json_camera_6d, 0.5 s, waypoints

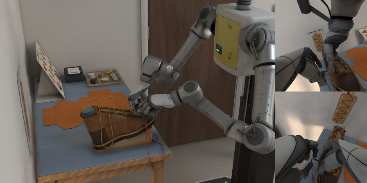R 23 104 1600, 28 95 14, -94 30 -15, 0, tips 19 44 123, 20 58 124, 7 48 72, -11 45 64. L 38 100 1573, -47 68 57, 88 27 40, 4, tips 17 -36 122, 19 -65 123, 7 -47 80, -11 -43 71. Base. Camera 935, -2 -91 -41
{"right": {"position": [0.023, 0.104, 1.600], "rotation": [0.180, 0.086, -0.980, -0.943, 0.297, -0.147], "gripper": 0.000, "thumb": [0.019, 0.044, 0.123], "index": [0.020, 0.058, 0.124], "middle": [0.007, 0.048, 0.072], "ring": [-0.011, 0.045, 0.064]}, "left": {"position": [0.038, 0.100, 1.573], "rotation": [-0.120, -0.682, 0.721, 0.877, 0.268, 0.400], "gripper": 0.004, "thumb": [0.017, -0.036, 0.122], "index": [0.019, -0.065, 0.123], "middle": [0.007, -0.047, 0.080], "ring": [-0.011, -0.043, 0.071]}, "base": [0.000, 0.000, 0.000]}

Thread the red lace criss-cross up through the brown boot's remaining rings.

{"right": {"position": [0.023, 0.104, 1.600], "rotation": [0.180, 0.086, -0.980, -0.944, 0.297, -0.147], "gripper": 0.000, "thumb": [0.018, 0.047, 0.122], "index": [0.020, 0.053, 0.122], "middle": [0.007, 0.048, 0.072], "ring": [-0.011, 0.044, 0.065]}, "left": {"position": [0.029, 0.111, 1.582], "rotation": [-0.122, -0.681, 0.722, 0.880, 0.263, 0.397], "gripper": 0.003, "thumb": [0.018, -0.036, 0.122], "index": [0.019, -0.065, 0.123], "middle": [0.007, -0.047, 0.080], "ring": [-0.011, -0.042, 0.071]}, "base": [0.000, 0.000, -0.001]}
